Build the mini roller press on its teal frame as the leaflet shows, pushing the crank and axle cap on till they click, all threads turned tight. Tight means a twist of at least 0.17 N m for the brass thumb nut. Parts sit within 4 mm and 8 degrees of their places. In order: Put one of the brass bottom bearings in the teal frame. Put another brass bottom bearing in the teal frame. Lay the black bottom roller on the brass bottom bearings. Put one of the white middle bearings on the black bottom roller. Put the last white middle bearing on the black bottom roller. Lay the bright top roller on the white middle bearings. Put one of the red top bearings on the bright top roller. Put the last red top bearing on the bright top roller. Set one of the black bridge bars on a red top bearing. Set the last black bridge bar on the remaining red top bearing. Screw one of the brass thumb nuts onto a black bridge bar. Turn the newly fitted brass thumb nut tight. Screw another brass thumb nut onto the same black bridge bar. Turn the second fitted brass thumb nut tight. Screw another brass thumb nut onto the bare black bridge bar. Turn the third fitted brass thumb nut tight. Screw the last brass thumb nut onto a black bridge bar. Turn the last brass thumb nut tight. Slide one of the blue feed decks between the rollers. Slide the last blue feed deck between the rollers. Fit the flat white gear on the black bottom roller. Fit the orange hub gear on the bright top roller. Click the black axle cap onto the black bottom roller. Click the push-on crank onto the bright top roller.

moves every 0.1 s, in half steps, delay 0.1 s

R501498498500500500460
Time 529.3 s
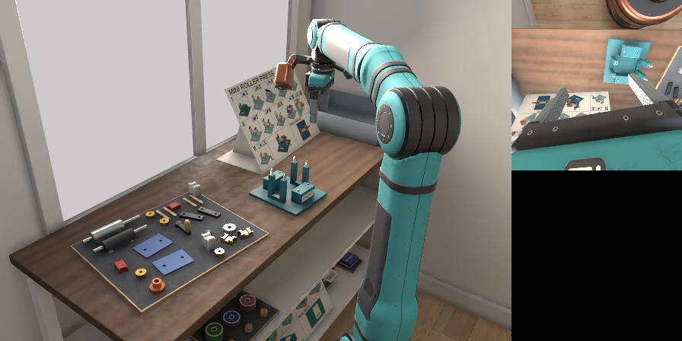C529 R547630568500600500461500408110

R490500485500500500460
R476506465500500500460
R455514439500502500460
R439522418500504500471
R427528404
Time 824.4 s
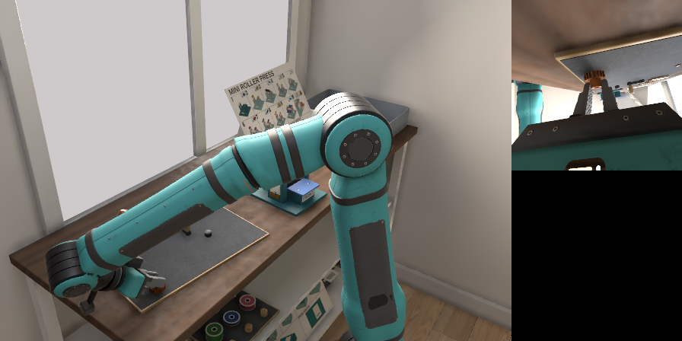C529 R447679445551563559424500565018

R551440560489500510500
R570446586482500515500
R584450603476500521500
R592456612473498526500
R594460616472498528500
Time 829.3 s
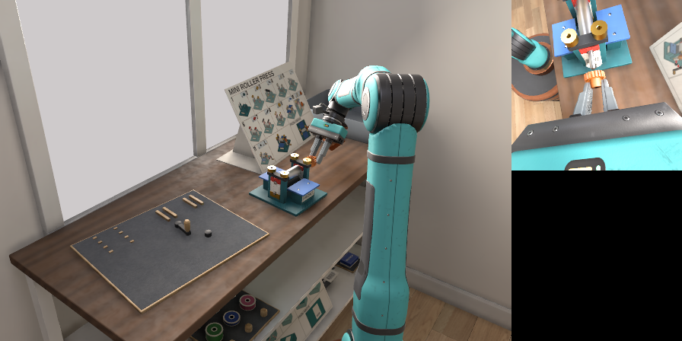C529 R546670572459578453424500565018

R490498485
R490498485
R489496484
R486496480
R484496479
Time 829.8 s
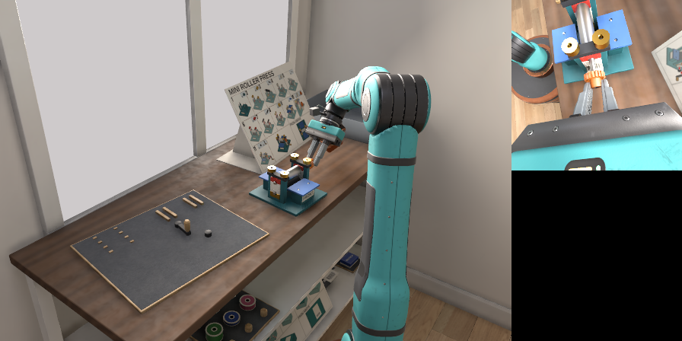C529 R543671569459578453425500566018

R483496478
R483496478
R484496479
R490496485
R496496491
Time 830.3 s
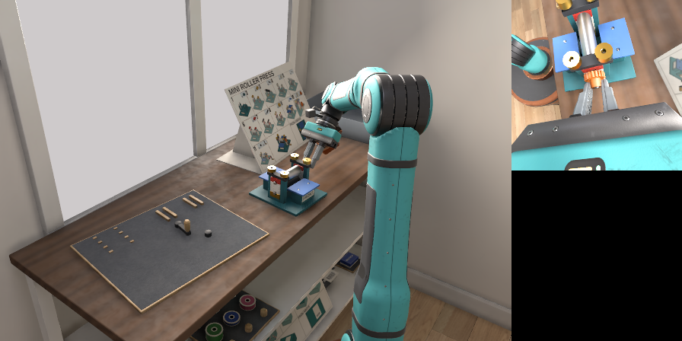C529 R540671565459578453425500566018

hold
hold
R501496498500500500510
hold
hold
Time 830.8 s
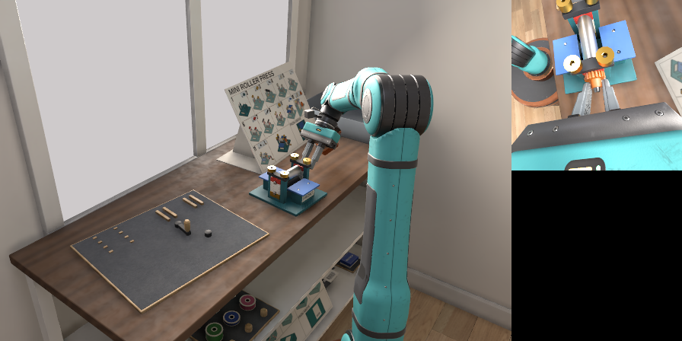C529 R539671564459578453425500566028

hold
R505488503
R515470514
R519448518501500498503
R513432513502498497500
R493428491509496493500
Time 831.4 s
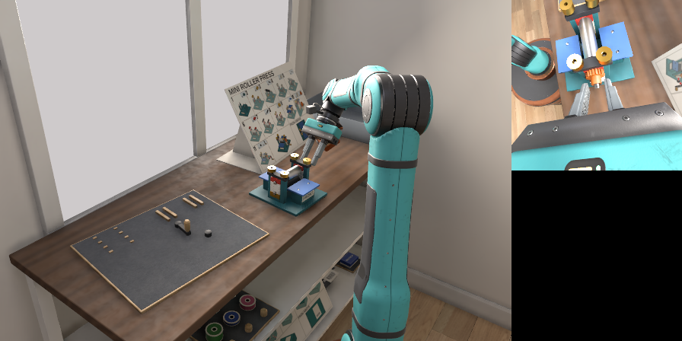C529 R541667566459578453425500566031

R464432463514494488500
R440444437522492483500
R422458419526492480500
R417472412527492479500
R416482411528492480500
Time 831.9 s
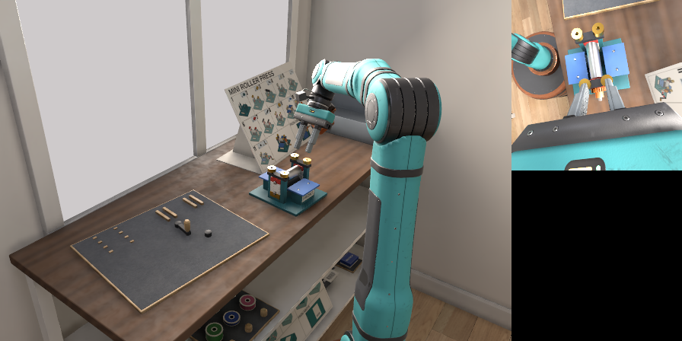C529 R533654559469586461422500562031

R414492410528492480500
R414496410528492480500
R412500409528490480500
R414504410529490482500
R412508409529490482500
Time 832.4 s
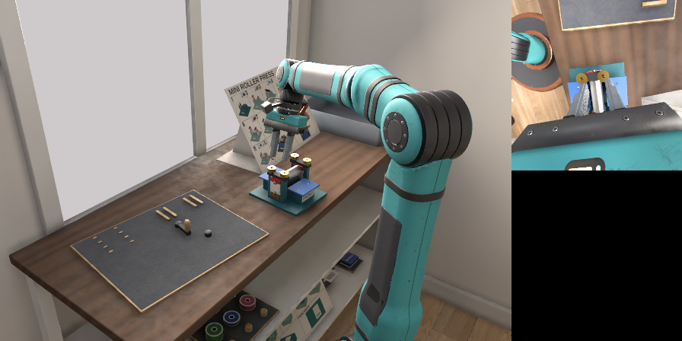C529 R515652540486597478418501557031

R413510412529492482500
R413514412529492482500
R413518412531492483500
R413522412531492483500
R415528413530490485500
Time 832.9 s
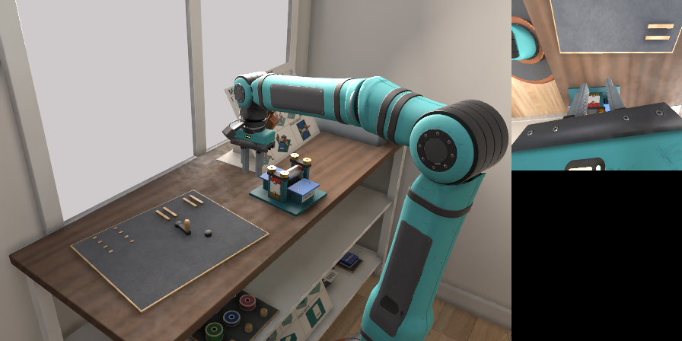C529 R494656519502600502414501551031

R415534415530490485500
R416542418530490485500
R422550424527492486500
R432560434523494488500
R451562450517496491500
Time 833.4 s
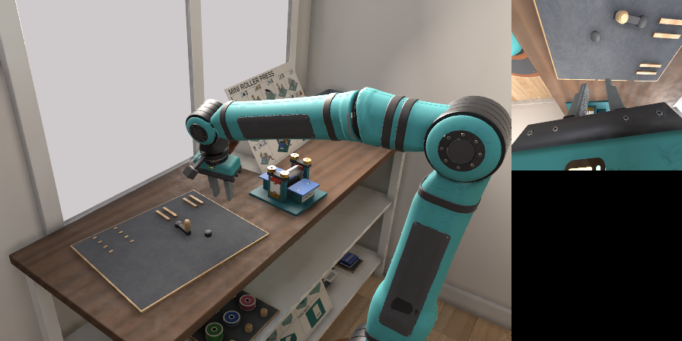C529 R478663503512597523411500546031

R470560468
R487544483503498499500
R495524492
hold
hold
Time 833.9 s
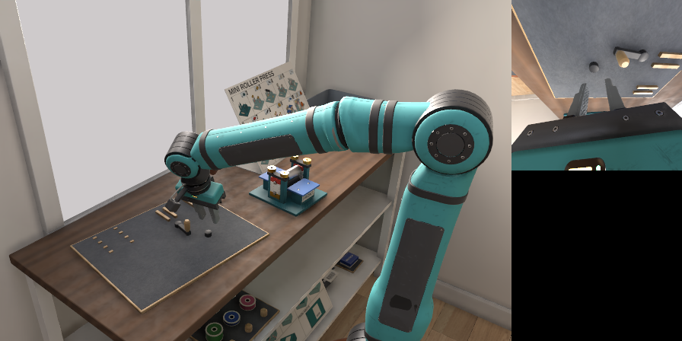C529 R471674496515594531410500544031

hold
hold
hold
R503498499
R503498502
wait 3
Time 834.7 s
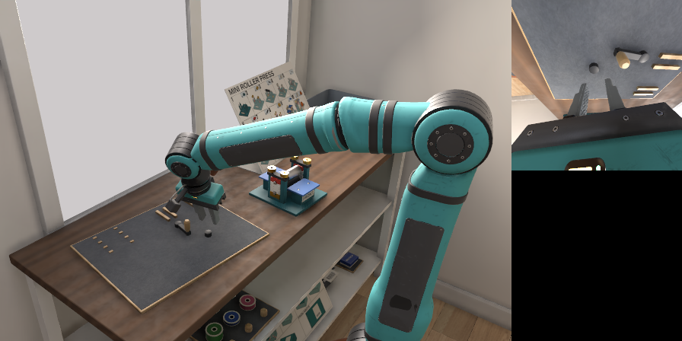C529 R471675496515594531410500544031

R501502498508500495500
R501506498516500493500
R501510498526500487500
R501510498532500484500
R501512498536500482500
R502512497539500481500
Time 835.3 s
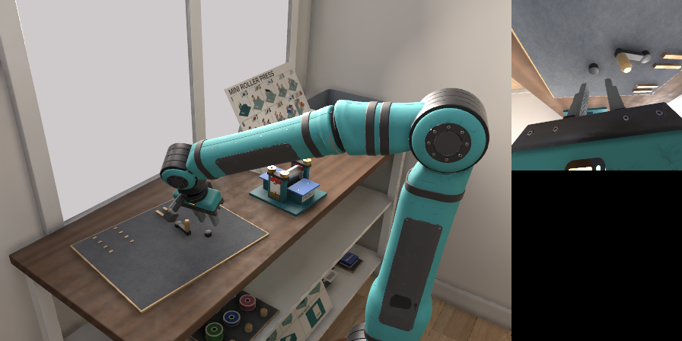C529 R471676496521588542410500544031

R500512496539500481500
R500510496539500481500
R499510497533500483500
R499508497529500487500
R501516498518500492500
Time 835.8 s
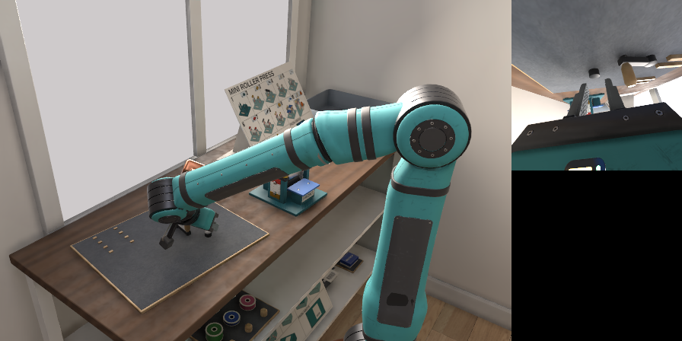C529 R470679496532568566410500544031

R503522499509500496500
R502518501
R502510501
hold
R503498499500500500469
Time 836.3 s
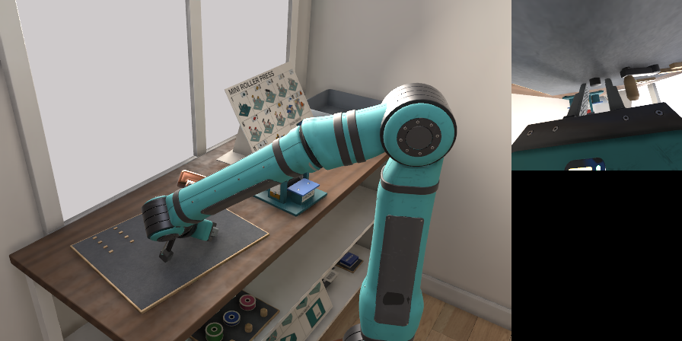C529 R470683496534563570410500544031

hold
hold
hold
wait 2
R502472501
R507446504497500501500
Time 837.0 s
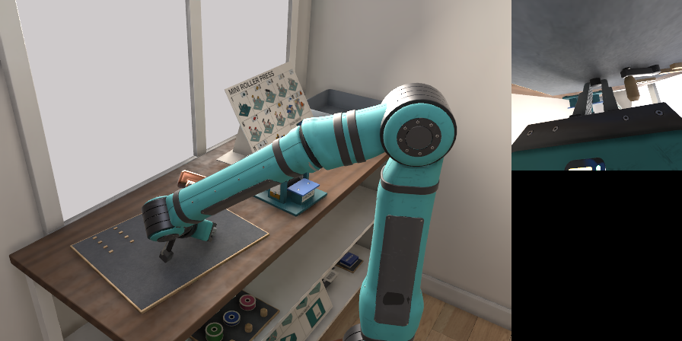C529 R470683496534563570410500544018

R521418519489502507500
R540408538477504512500
R560412556469506517500
R572422568466506519500
R576438575466508519500
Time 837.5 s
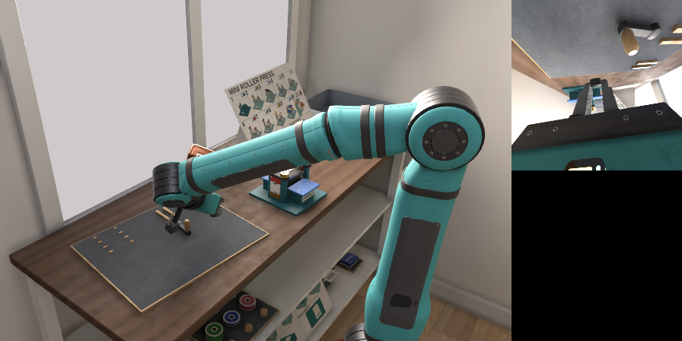C529 R476668501532572562411501546018

R580448577466508519500
R581456580467506520500
R581462580467506520500
R582468581469506521500
R582474581467508520500
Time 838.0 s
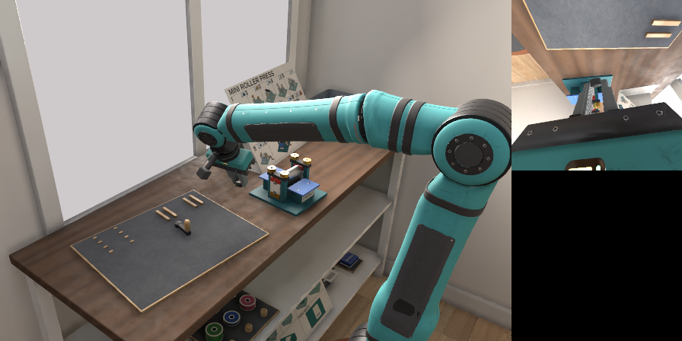C529 R494656519521591536414500550018

R582476581467508520500
R582480581468506518500
R584484582469506521500
R586486586469506521500
R590488588466508522500
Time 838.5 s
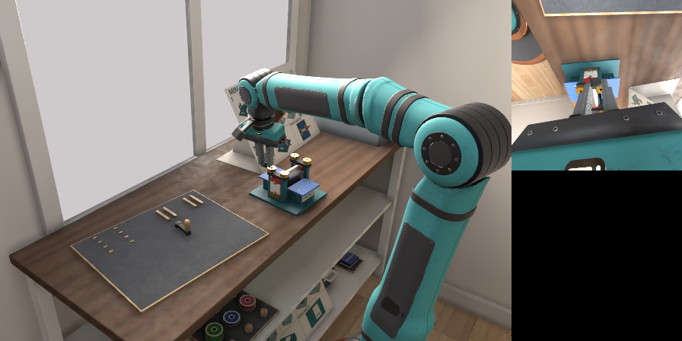C529 R509652535509599514416500554018

R589492589466508522500
R591496590465508524500
R591502590467506525500
R592508589466506526500
R590514588467506525500
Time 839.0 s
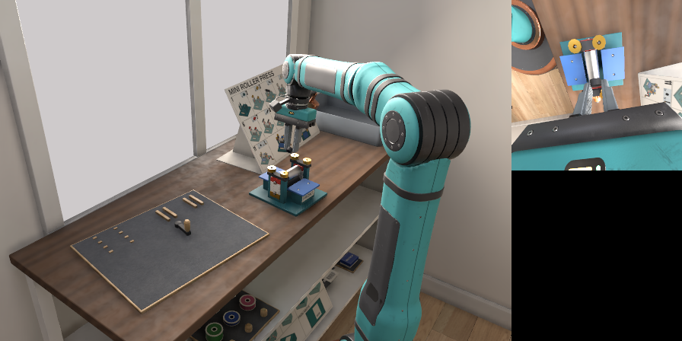C529 R530651557489598486419500559018

R587524584465508524500
R582538581467508525500
R572558568466508526500
R551578544469506526500
R526592515472506523500
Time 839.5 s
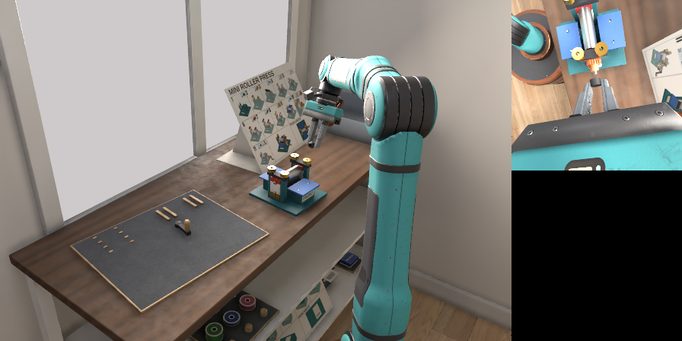C529 R546658573472589465422500563018

R496592486477504519500
R479580469485504514500
R474562466
R480540472
R490520482500500500500
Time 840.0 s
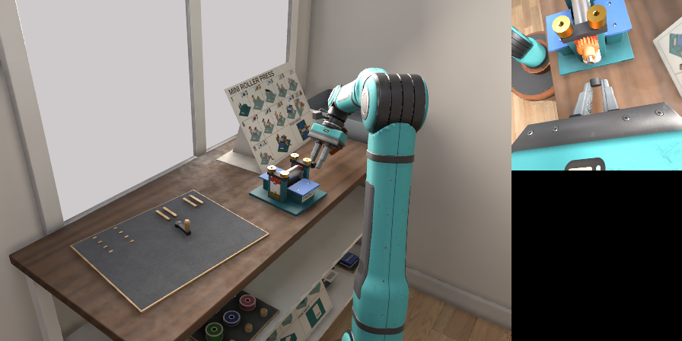C529 R546676572459578453425500566018

R495506492
hold
hold
hold
hold
hold
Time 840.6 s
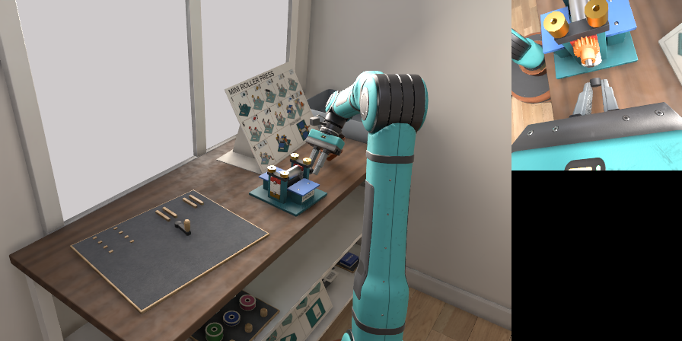C529 R545679571459578453425500566018

R500496496
hold
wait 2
R494498490
R488498481
R484498476
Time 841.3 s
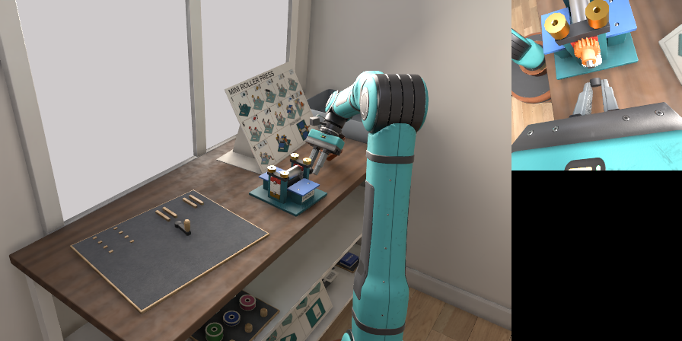C529 R544679570459578453425500566018

R484498479
R489498484
R491498488
R493496489
R492496490
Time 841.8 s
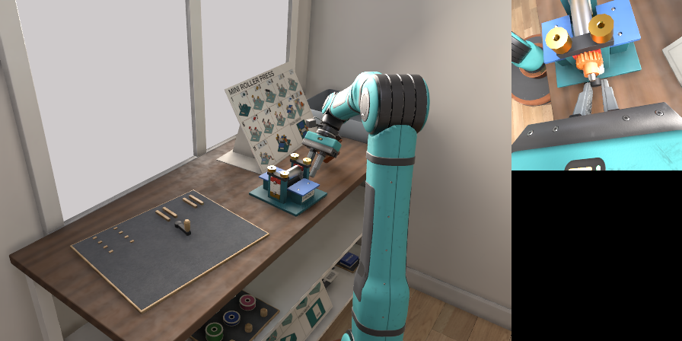C529 R541679566459578453425500566018

R495498492
hold
hold
hold
R497496494
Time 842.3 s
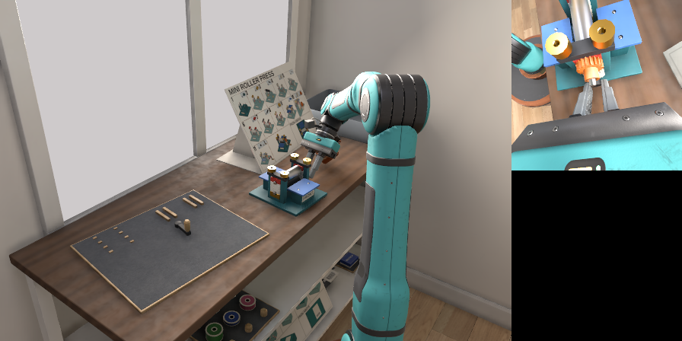C529 R540679565459578453425500566018

R495496492
R493496489
R493496489
R493496489
R492496486
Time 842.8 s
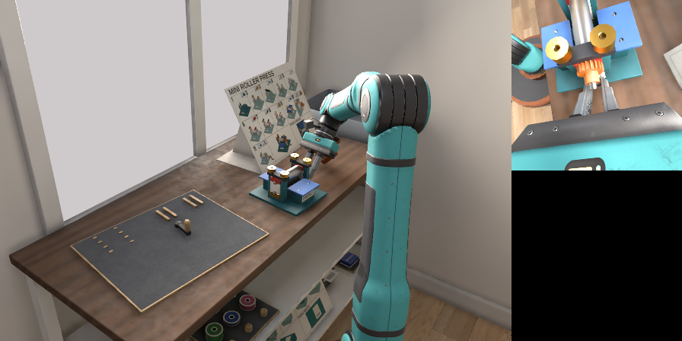C529 R539679564459578453425500566018

R492496486
R494496487
R498498492
R501498498
R504498500
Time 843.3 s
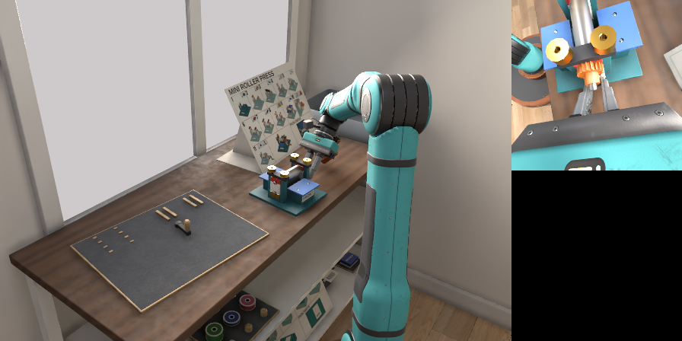C529 R539679564460579454425500566018

R507496504
R509496505
R509496505
hold
R505496503
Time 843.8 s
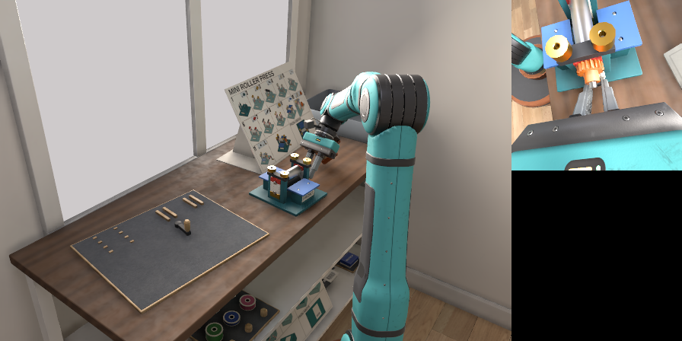C529 R540679565459578453425500566018

hold
hold
R503496499
R499496495500500500510
R499496495500500500509
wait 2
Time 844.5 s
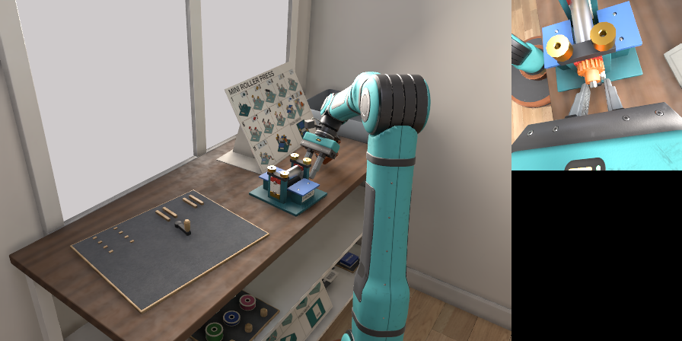C529 R540679565459577452425500566027

R503494499
R511478509
R519458518
R520434521
R513418513503498499504
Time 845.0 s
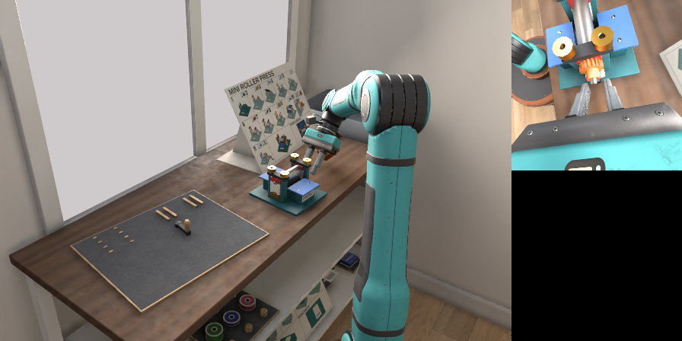C529 R541675567459578452425500566027

R506408501505480496500
R500408488509458493500
R489420475511432493500
R478434462516418493500
R467450450519410495500
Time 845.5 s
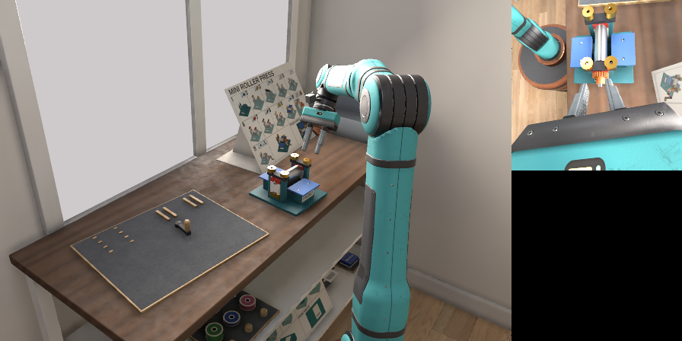C529 R541658566475582448410500544031

R461460444521406496500
R456472441520406498500
R452480444521406501500
R449486445520408505500
R445490447521408508500
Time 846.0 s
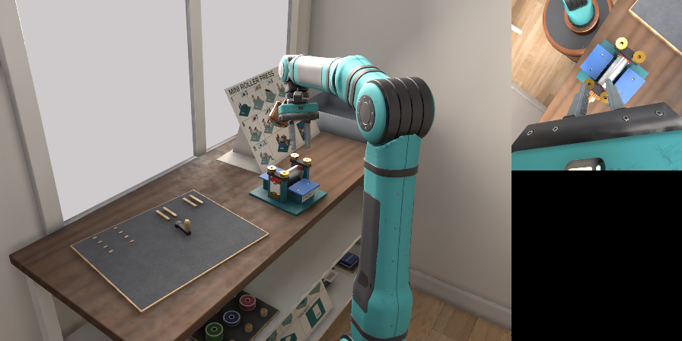C529 R532651554511590457403500476031

R443494448519408511500
R439498450518406513500
R436500451514406515500
R433502452512408519500
R431504452509408519500
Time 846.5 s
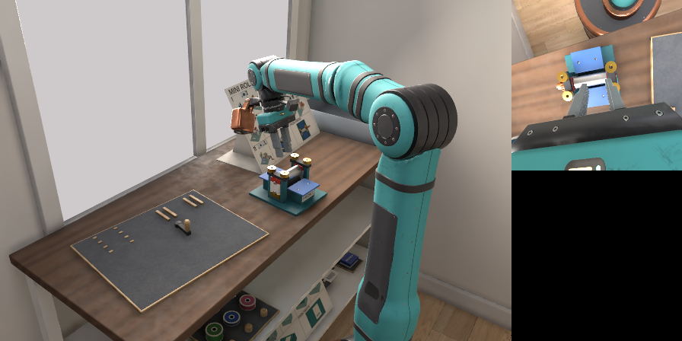C529 R519650544525595483442500419031

R431506452508408521500
R429506451504408521500
R426508452500408523500
R423510453497408524500
R422510452496408523500
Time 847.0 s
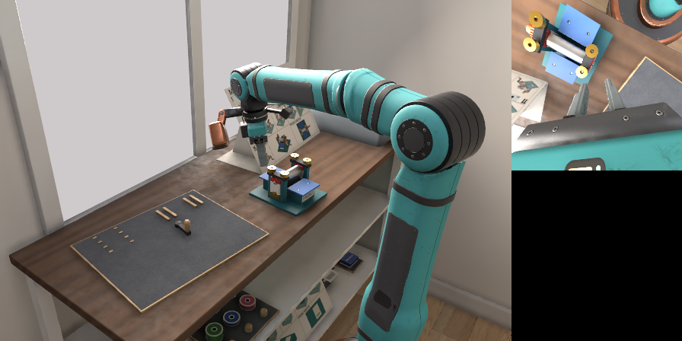C529 R502653533514599502514500401031

R422512452492408521500
R423512450490408522500
R422514452486408520500
R422514452484408519500
R423516453482408515500
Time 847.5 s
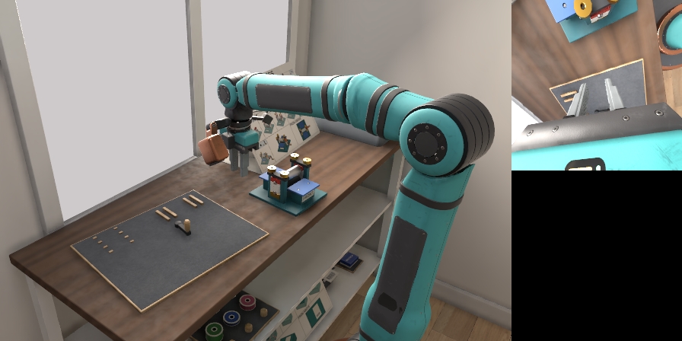C529 R486656523499600499574500433031

R423516453480408511500
R425518454479408508500
R425518454477408507500
R429520456476408505500
R430520457477408500500
